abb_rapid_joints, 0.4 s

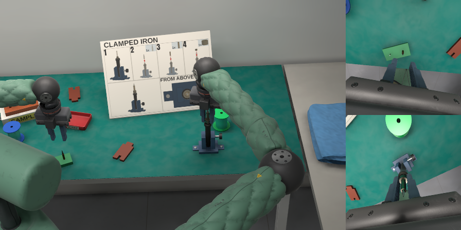R joints 91 16 -93 77 -89 88 -139, 889 62 943, 0 0 -100, 32 -95 0, 18. L joints 92 84 -96 129 -93 87 -106, 551 456 925, 0 0 -100, 49 -87 0, 30. Torso joints 616. Base. Camera -296 -757 2228, 58 48 -66, 59 -80 -6
T_ROB_R: MoveAbsJ [91.2,16.2,-92.5,76.6,-88.6,87.6,-138.6], vmax, fine, tool0;
T_ROB_R: g_MoveTo 18.1;
T_ROB_L: MoveAbsJ [92.2,84.3,-95.7,129.1,-92.6,86.9,-106.0], vmax, fine, tool0;
T_ROB_L: g_MoveTo 30.3;
Set_torso [616.4];
Set_base [0.0,0.0,0.0];

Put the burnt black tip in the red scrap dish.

T_ROB_R: MoveAbsJ [92.4,16.2,-94.1,76.6,-87.2,86.8,-89.4], vmax, fine, tool0;
T_ROB_R: g_MoveTo 0.1;
T_ROB_L: MoveAbsJ [92.5,84.3,-95.4,129.1,-92.2,87.4,-106.1], vmax, fine, tool0;
Set_torso [611.6];
